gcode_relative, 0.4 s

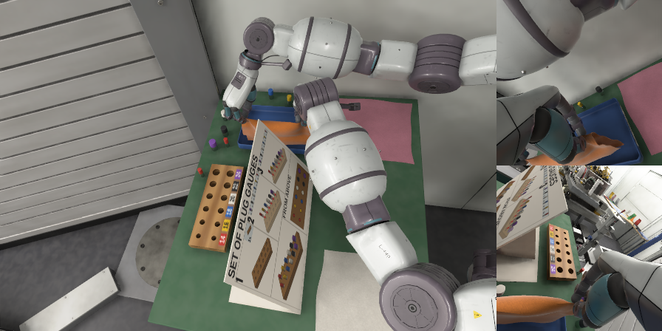R 923 -205 155, 9 -9 -99, 46 88 -4, 0, tips 21 52 151, 31 67 155, 6 62 152. L 736 -225 156, 13 2 -99, -37 93 -3, 0, tips 22 -51 151, 29 -69 153, 7 -64 153. Base. Camera 596 404 945, 27 -47 -84, -94 -30 -14

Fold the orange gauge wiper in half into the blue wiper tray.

T1 G91 G1 X1.3 Y-13.7 Z-20.9 A-0.3 B-0.3 C-0.5 S0.0
T2 G91 G1 X1.4 Y-13.7 Z-19.7 A0.4 B-0.2 C0.0 S0.0
